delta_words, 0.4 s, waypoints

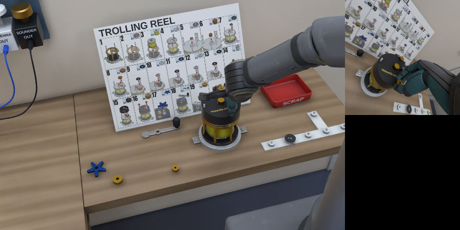R 113 696 712, 0 100 0, 15 0 99, 10, tips 14 28 104, 20 50 105, 5 51 105. Base. Camera 1658, -4 70 71, 100 6 0

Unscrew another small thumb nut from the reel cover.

R down 1 ccw 45 close 10t500513496i499495498m500495497 B500500500
